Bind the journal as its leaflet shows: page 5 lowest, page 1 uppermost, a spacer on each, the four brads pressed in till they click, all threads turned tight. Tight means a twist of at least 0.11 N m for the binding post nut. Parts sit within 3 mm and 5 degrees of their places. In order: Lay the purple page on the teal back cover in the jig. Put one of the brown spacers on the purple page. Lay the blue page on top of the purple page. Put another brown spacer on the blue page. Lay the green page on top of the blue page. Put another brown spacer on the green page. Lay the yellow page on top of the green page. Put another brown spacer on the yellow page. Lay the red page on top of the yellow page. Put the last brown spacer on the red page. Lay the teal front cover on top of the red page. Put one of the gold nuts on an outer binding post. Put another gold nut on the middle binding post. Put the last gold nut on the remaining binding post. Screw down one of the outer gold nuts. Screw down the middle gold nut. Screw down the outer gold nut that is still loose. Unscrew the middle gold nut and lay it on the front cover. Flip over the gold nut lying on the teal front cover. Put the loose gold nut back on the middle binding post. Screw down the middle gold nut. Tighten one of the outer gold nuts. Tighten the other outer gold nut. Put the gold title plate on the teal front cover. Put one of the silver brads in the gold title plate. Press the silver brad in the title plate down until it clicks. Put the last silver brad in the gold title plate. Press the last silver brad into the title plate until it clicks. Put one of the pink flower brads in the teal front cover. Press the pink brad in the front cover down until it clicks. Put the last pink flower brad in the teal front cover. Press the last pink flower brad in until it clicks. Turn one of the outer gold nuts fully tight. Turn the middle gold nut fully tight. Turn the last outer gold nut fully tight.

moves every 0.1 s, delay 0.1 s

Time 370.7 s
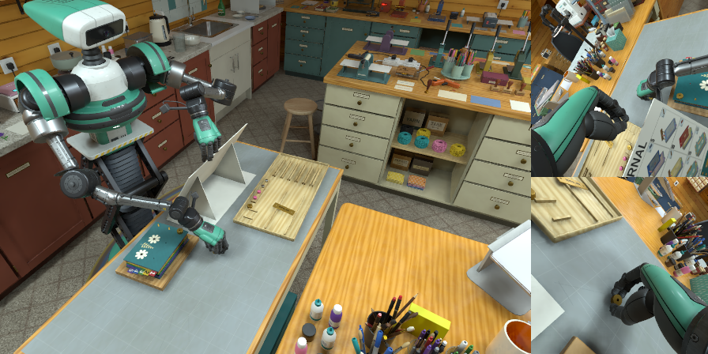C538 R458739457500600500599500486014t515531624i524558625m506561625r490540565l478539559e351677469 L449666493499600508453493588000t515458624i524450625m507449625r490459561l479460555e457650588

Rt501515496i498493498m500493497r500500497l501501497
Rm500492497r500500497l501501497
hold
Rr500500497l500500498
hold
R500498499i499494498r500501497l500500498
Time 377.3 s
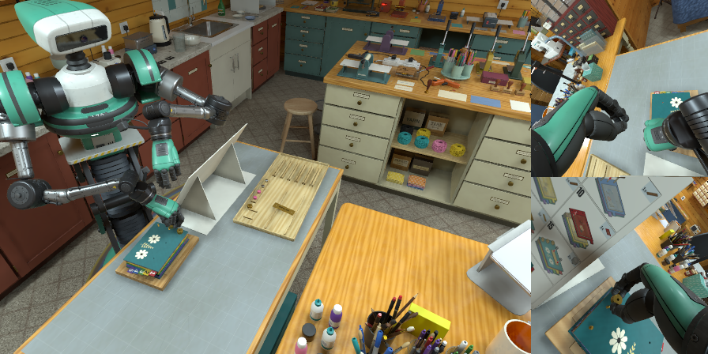C538 R419719468500600499600500497013t515532624i524558625m507561625r490543556l478542551e311683463 L423666458501600508477493597000t515458624i524450625m507449625r490459561l479460555e455650547

hold
hold
R495504502
R490507503
R491509503499500500500
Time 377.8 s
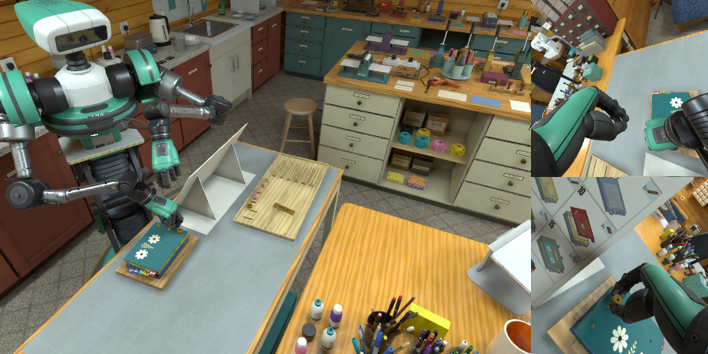C538 R418720469500600500600500497013t515532624i524558625m507561625r490543556l478542551e310684463 L423666458501600508477493597000t515458624i524450625m507449625r490459561l479460555e455650547

R496509501
R499509501
R499511500
hold
Rt502514496i499496499m499490496
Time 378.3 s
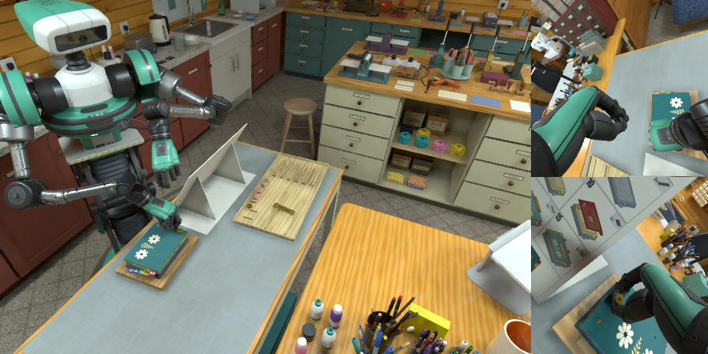C538 R416722469501600499600499497012t514532624i524557625m507561625r490543556l478542551e308685464 L423666458501600508477493597000t515458624i524450625m507449625r490459561l479460555e455650547

hold
hold
R499504499
R499503499
hold
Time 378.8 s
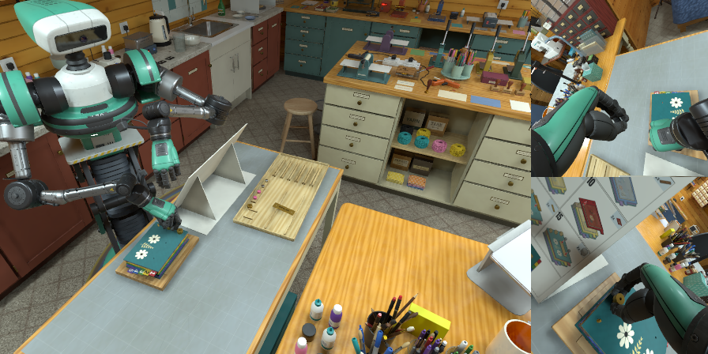C538 R416722469501600499600499497012t514532624i524557625m506561625r490543556l478542551e308685464 L423666458501600508477493597000t515458624i524450625m507449625r490459561l479460555e455650547

R500503499
hold
R501503500
hold
R500503501
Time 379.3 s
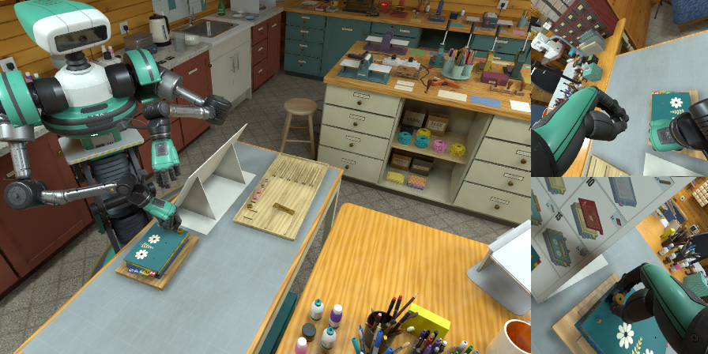C538 R416722469501600499600499497012t515532625i524557625m506561625r490543556l478542551e308685464 L423666458501600508477493597000t515458624i524450625m507449625r490459561l479460555e455650547

hold
R499503501
R498503501
hold
R498503500
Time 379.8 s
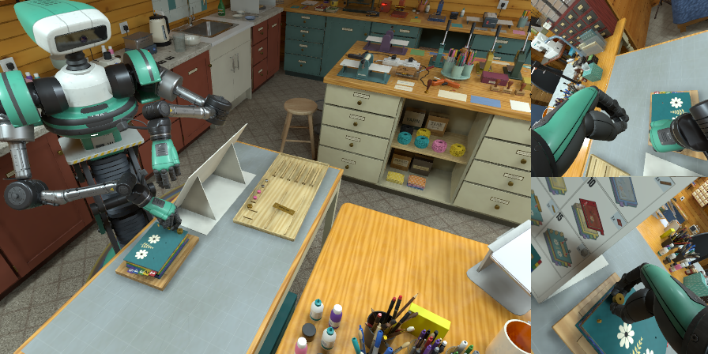C538 R416722469501600499600499497012t515532625i524557625m506561625r490543556l478542551e308685464 L423666458501600508477493597000t515458624i524450625m507449625r490459561l479460555e455650547

hold
R499501498
hold
R500501498
R501501498t499514496i499495498m500491496
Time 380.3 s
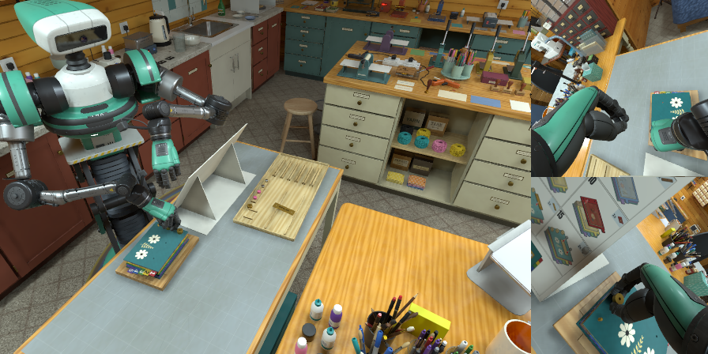C538 R416723469501600499600499497012t516532625i524558626m506561625r490543556l478542551e307685464 L423666458501600508477493597000t515458624i524450625m507449625r490459561l479460555e455650547

R501502499
R501503500
hold
hold
Rt499511497i499497499m500494497
R500502500t500504499i500499500m500498499
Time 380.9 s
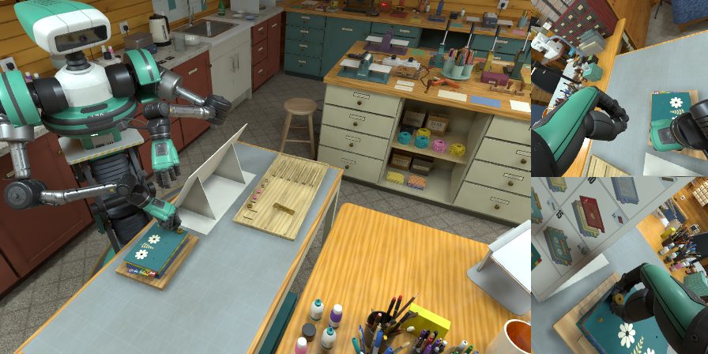C538 R416723469501600499600499497012t515532625i524557625m506560625r490543556l478542551e308685464 L423666458501600508477493597000t515458624i524450625m507449625r490459561l479460555e455650547

Rt500499500i500501500m500501500
Rt500499500i500501500m500501500
Rt500498500i500502500m500502500
Rt500498500i500502500m500503500
Rt500494500i500508500m500507501r500499501l500499501
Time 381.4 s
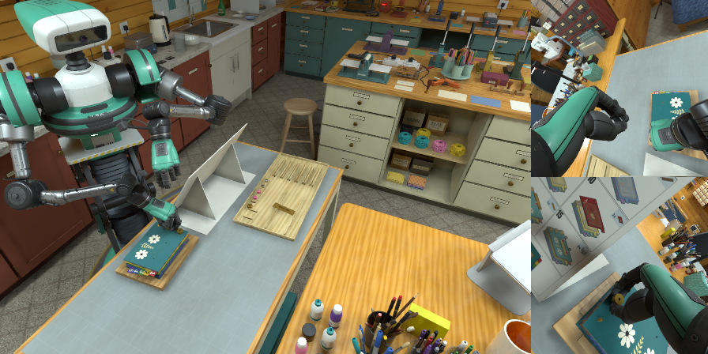C538 R416723469501600499600499497015t515530625i524559625m506561624r490543556l478542551e308685464 L423666458501600508477493597000t515458624i524450625m507449625r490459561l479460555e455650547

Rt500492500i499510500m500511501r500499502
Ri499507500m500512501r500498506l501498505
Rt500495499m500513501r500499505l501499504
Rt500500499m500512502l501498504
Rt500502500m500511502r500500502l501499503
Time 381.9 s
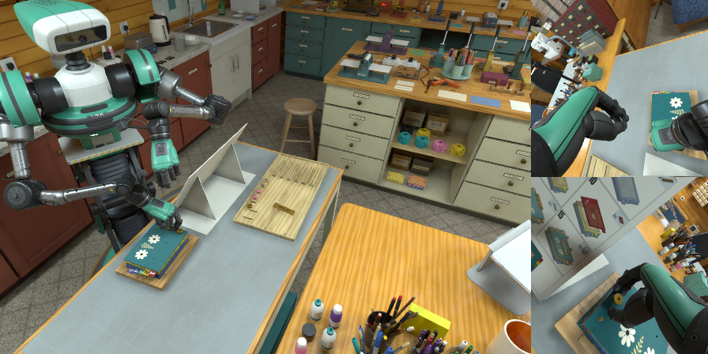C538 R416723469501600499600499497031t515522625i523569625m506568624r490541561l478539555e307685464 L423666458501600508477493597000t515458624i524450625m507449625r490459561l479460555e455650547

R501502499t500503500r500500502
R501499499m500509503r500500502
R501496499r500500502l500500501
R502496499r500500502l500500501
Rm500504501r500500502
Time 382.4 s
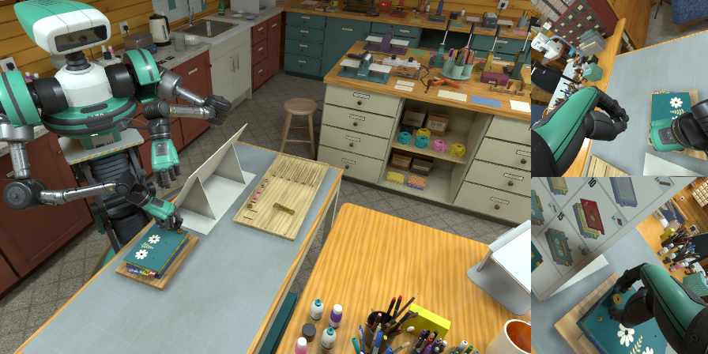C538 R416722469501600499600499497032t515524624i523569625m506574626r490541564l479538558e307685464 L423666458501600508477493597000t515458624i524450625m507449625r490459561l479460555e455650547

Rm500502501l500501501
hold
Rm500501501
R498494501m499500500
R493480502501501500500m500499500
R486468505501502500500m500496499
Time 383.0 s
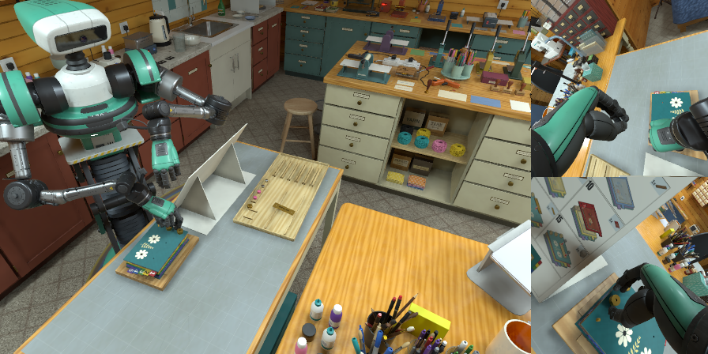C538 R416720469501600499600499497032t515525624i523569625m506575627r490541566l478539560e308684463 L423666458501600508477493597000t515458624i524450625m507449625r490459561l479460555e455650547

R481464509501503500500m500495499e490494491
R479464513m500496499
R480464516499501501500
R484465520499499501500m500499500
R489465525500497501500m500499500
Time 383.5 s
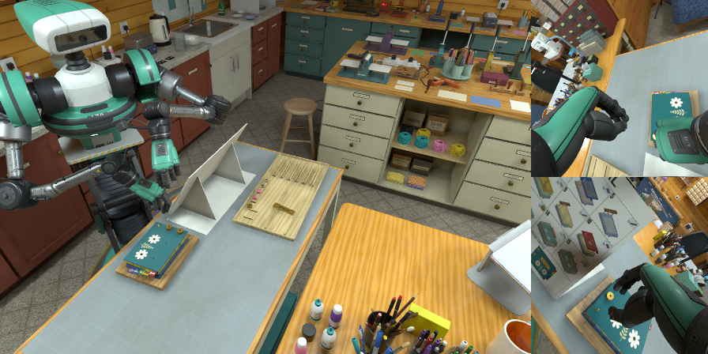C538 R407703474501600499600499494030t515525624i523569625m506570625r490541566l478539560e303682460 L423666458501600508477493597000t515458624i524450625m507449625r490459561l479460555e455650547

R494473522
R497486512
hold
R499501500500499500500
hold
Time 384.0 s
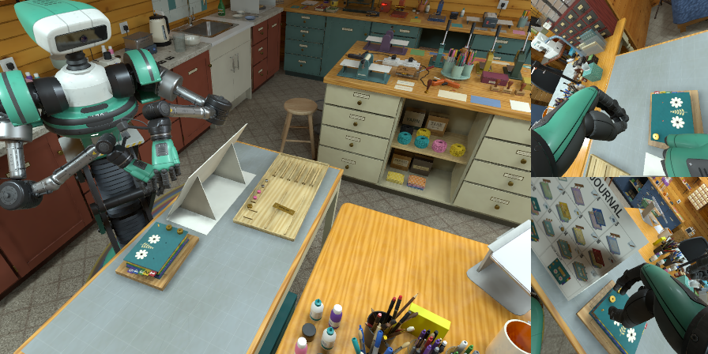C538 R403692481500600499600500496029t515525624i523569625m506569625r490541566l478539560e306681459 L423666458501600508477493597000t515458624i524450625m507449625r490459561l479460555e455650547

hold
hold
B496504495
B491510487
B483519477
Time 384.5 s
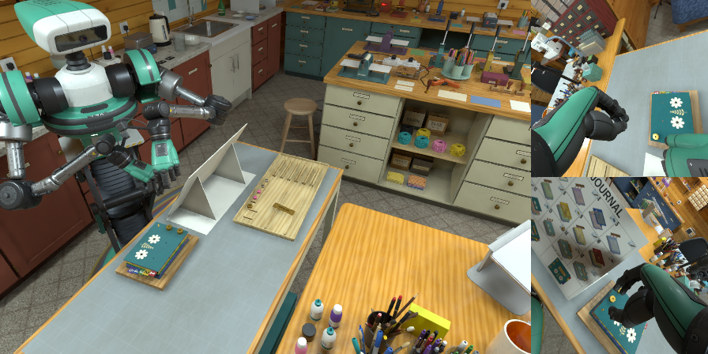C538 R403692481500600499600500496029t515525624i523569625m506569625r490541566l478539560e306681460 L422666458501600508478492597000t515458624i524450625m507449625r490459561l479460555e455650547

R501500504 B478526469
B472532462
B470535457
B469537455
B470536456
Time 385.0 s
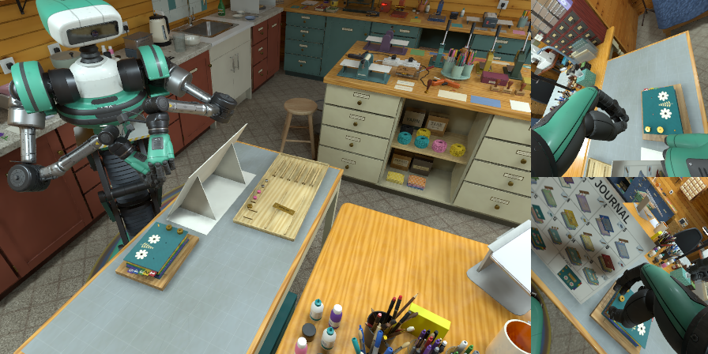C538 R401692493500600499599500484029t515525624i523569625m506569625r490541566l478539560e302681481 L417666468502600508490493599000t515458624i524450625m507449625r490459561l479460555e460650551

B472534459
B475529465
B480523472
B487515481
B494507491
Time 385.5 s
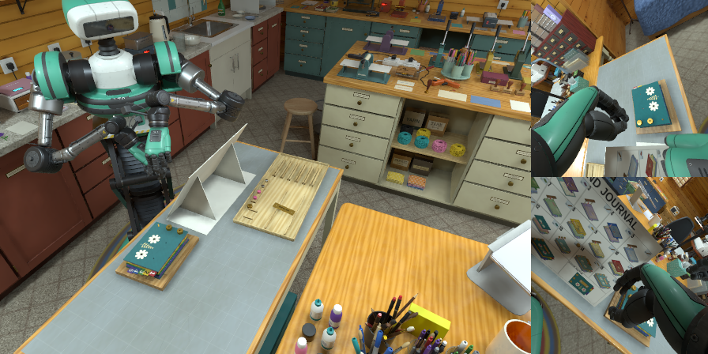C538 R401692505500600498596500472029t515525624i523569625m506569625r490541566l478539560e300681506 L413666478503600507503493600000t515458624i524450625m507449625r490459561l479460555e466650555

hold
hold
hold
hold
hold
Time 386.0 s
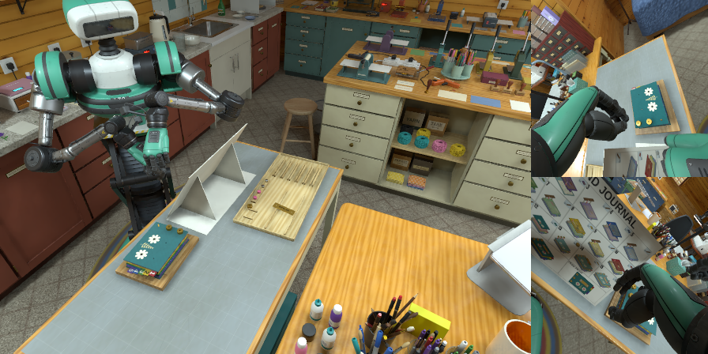C538 R400692505500600499596500471029t515525624i523569625m506569625r490541566l478539560e300681509 L412666477503600508503492600000t515458624i524450625m507449625r490459561l479460555e467650555

hold
hold
hold
hold
hold
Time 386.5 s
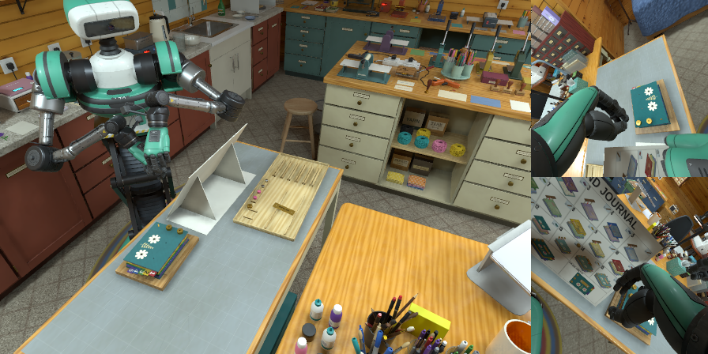C538 R400692505500600499596500471029t515525624i523569625m506569625r490541566l478539560e300681509 L413666477503600507503493600000t515458624i524450625m507449625r490459561l479460555e467650555

Lt500497499i499500500
Lt500508502i502488503m499505495
Lt500525504i501470504m498513477r500500501l500500501
Lt499535502i496458501m499511460r500500502l500500502
Lt501537499i493462497m501501460
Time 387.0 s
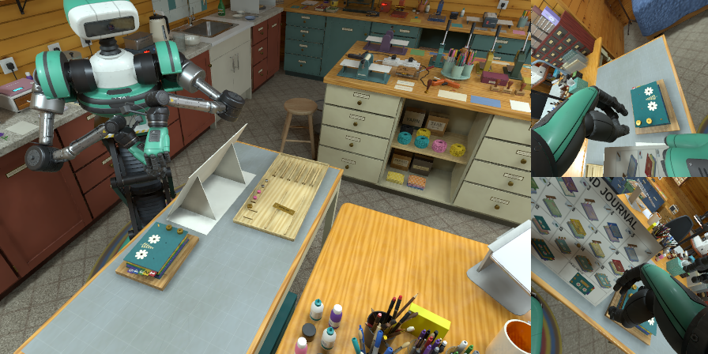C538 R400692505500600499596500471029t515525624i523569625m506569625r490541566l478539560e300681509 L413666478503600507503493600015t515474627i525429629m505460609r490459561l479460555e467650555

Lt501531496i494474495m501494475r500500502l500500502
Lt500520496i494487496r500500502
Lm500498497l500500502
Lt500504499r500500502
hold
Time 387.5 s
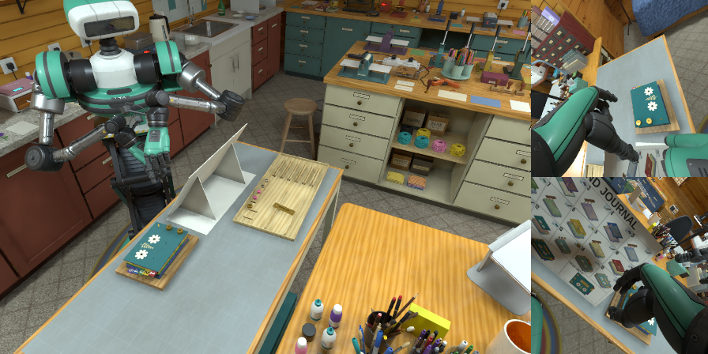C538 R400692505500600499596500471029t515525624i523569625m506569625r490541566l478539560e300681509 L413666478503600507503493600071t515512623i515395624m506456575r490459565l478460559e467650555

Ll500501501
hold
hold
Ll501500500
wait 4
L508494496499501492500t500497501i500509502
L515487492499502485500t500492501i500514501
L520483489499503481500t500489501i500516501
L520485489499504480500t500488500i500512500
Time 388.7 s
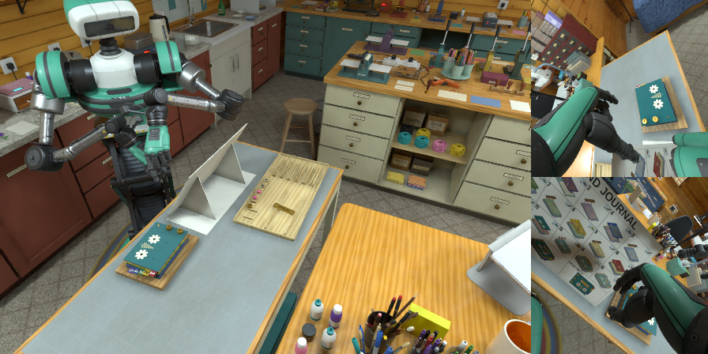C538 R400692505500600499596500471029t515525624i523569625m506569625r490541566l478539560e300681509 L416663476513599506504493600064t516509624i515404625m506456575r490459565l479461559e467647553

L522487490499504480500t500489500i500512500
L523490491500504480500t500488500i500512500
L526493492501505481500t500487500i500512500
L528496493501506481500t500488500i500511500
L531500496502507482500t500490500i500505500
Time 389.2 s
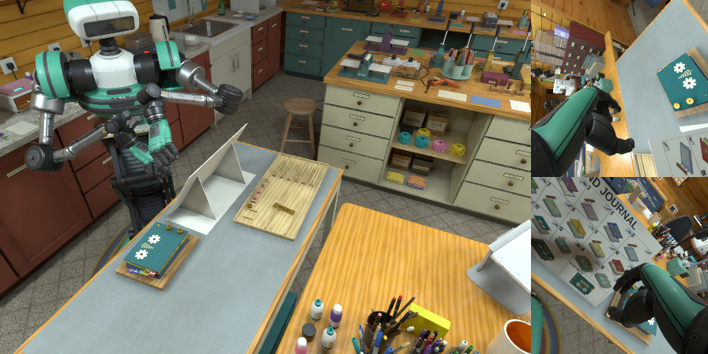C538 R400692505500600499596500471029t515525624i523569625m506569625r490541566l478539560e300681509 L427657471542591504508492599038t516492624i515422625m506456575r490459565l479461559e467640549

L534503498504508482500t500491500i500505500
L539507502506510484500t500501500
L543511507507512487500t500497499i500509498m500500498r500500499l500500499
L545517513509514492500t500497500i500501500m500500499r500501501l500501500
L546522519511514496500e521495540
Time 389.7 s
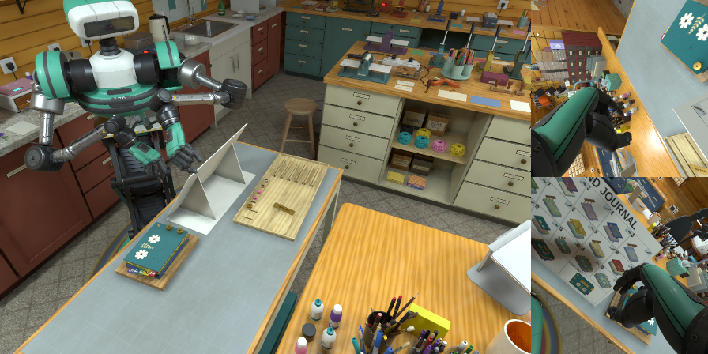C538 R400692505500600499596500471029t515525624i523569625m506569625r490541566l478539560e300681509 L445657470567574502519481596022t515480624i516431625m506456575r490459565l479461559e472637556

L543526524512514502500t499500500i500498501m500500501l500500501
L539528526512514506500t500495499i500505499m501500500r499500499l500499499
L534529527512513510500t499498500i499499500m500500501r499500500l500499500
L531530527511511512500
L527531528510510514500l500500501
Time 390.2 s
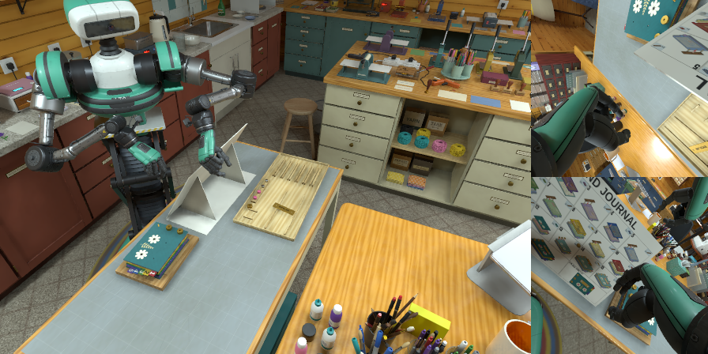C538 R400692505500600499596500471029t515525624i523569625m506569625r490541566l478539560e300681509 L468670482566575499544463582014t515474624i516435625m507456574r490460566l479461559e480636577

L524533528509510515500i500499500
L522534527508510516500
L520536527507509517500
L519539527506508517500
L517542527505507518500
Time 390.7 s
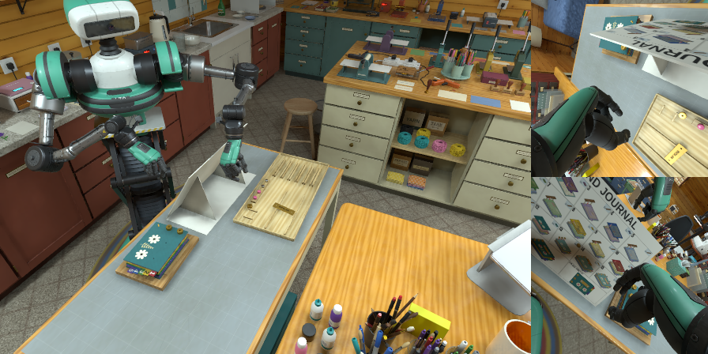C538 R400692505500600499596500471029t515525624i523569625m506569625r490541566l478539560e300681509 L479686496544590501566467568016t515475624i515432625m506456575r490460566l478461560e482634592

L515545526504507518500
L514548526503506518500
L512551523501504517500
L509554521500502515500
L506555517498500512500
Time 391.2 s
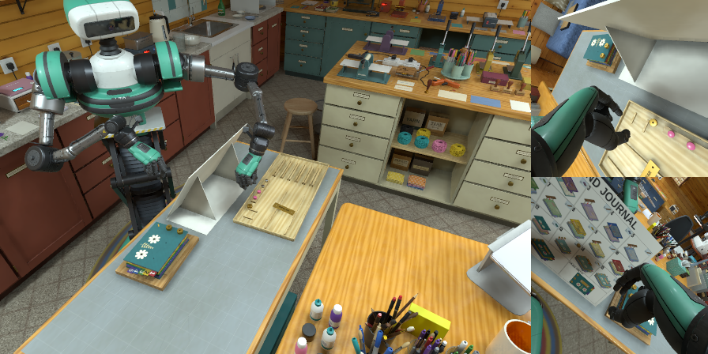C538 R400692505500600499596500471029t515525624i523569625m506569625r490541566l478539560e300681509 L485709509514599503580487559016t515475624i515432625m506456575r490460566l478461560e481638597

L504552514498499510500e496516493
L503534508498499506500
L501514503
hold
hold
